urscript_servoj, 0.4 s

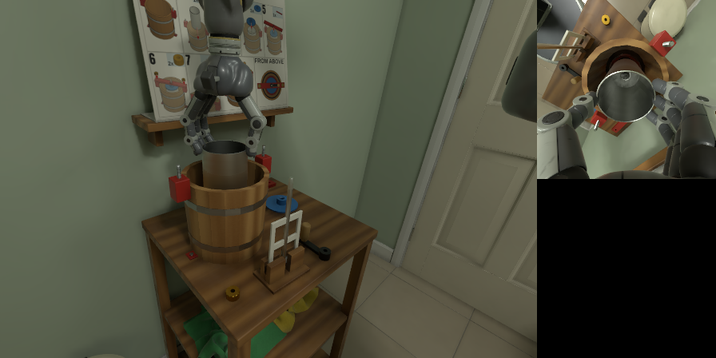R joints -28 45 -1 98 -9 42 -30, 570 265 258, 1 1 -100, 70 71 1, 92, tips 0 -59 176, 30 49 178, 0 56 178, -30 47 178. Torso joints 896. Base. Camera 56 491 438, 75 -51 -42, -54 -84 5
servoj([-0.4937, 0.7917, -0.0214, 1.7056, -0.1601, 0.7339, -0.5265])
rq_move(101)
set_thumb([0.000, -0.059, 0.176])
set_index([0.030, 0.049, 0.178])
set_middle([0.000, 0.056, 0.178])
set_ring([-0.030, 0.047, 0.178])
set_torso([0.896])
set_base([0.000, 0.000, 0.0000])

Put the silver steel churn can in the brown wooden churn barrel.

servoj([-0.4877, 0.8732, -0.0143, 1.6934, -0.1390, 0.6463, -0.5032])
rq_move(125)
set_thumb([0.000, -0.038, 0.175])
set_index([0.030, 0.040, 0.177])
set_middle([0.000, 0.037, 0.177])
set_ring([-0.030, 0.040, 0.177])
set_base([0.000, 0.000, 0.0003])
